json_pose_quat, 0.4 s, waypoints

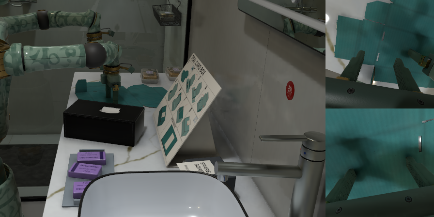R 579 -43 15, 1 0 -100, -6 -100 0, 95. L 583 124 118, 14 -10 -98, -5 -99 9, 56. Base. Camera -17 -1657 658, 43 82 -37, 89 -45 5
{"right": {"position": [0.579, -0.043, 0.015], "rotation": [0.001, 0.999, -0.032, 0.004], "gripper": 0.095}, "left": {"position": [0.583, 0.124, 0.118], "rotation": [0.048, 0.996, -0.023, 0.073], "gripper": 0.056}, "base": [0.000, 0.000, 0.000]}

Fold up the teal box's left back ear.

{"right": {"position": [0.578, -0.044, 0.002], "rotation": [0.008, 0.999, -0.031, 0.001], "gripper": 0.096}, "left": {"position": [0.594, 0.107, 0.125], "rotation": [0.041, 0.998, -0.036, 0.024], "gripper": 0.061}}
